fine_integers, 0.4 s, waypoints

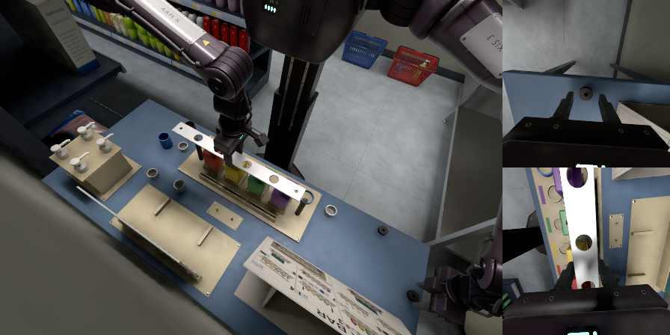R 364 2 172, 0 0 -100, 100 0 0, 44. L 385 632 30, 0 0 -100, 100 0 0, 47. Base. Camera 677 227 719, -48 -25 -84, -53 85 4
36382,204,17196,22209,22193,-5,4353,38502,63195,3039,-22263,-22157,81,4716,0,0,0

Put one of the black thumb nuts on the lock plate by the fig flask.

34090,3612,16862,22202,22252,-86,3376,38517,63227,2947,-22263,-22146,103,4716,-1,3,3
